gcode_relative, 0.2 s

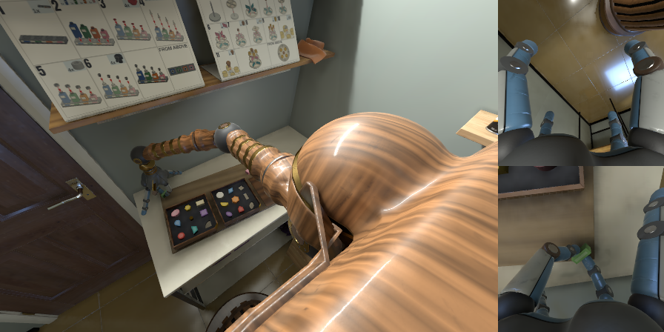R 809 -150 39, 0 0 -100, 94 34 0, 14, tips 0 -16 179, 140 0 163, 0 17 179, -142 0 161. L 89 614 264, 0 0 -100, 0 -100 0, 195, tips 0 110 179, 110 0 179, 0 -110 179, -110 0 179. Base. Head -47 47. Camera 92 -56 855, 46 -50 -73, -73 -68 0

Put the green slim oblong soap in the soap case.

T1 G91 G1 X-0.3 Y0.3 Z21.2 A0.0 B0.0 C0.0 S10.5
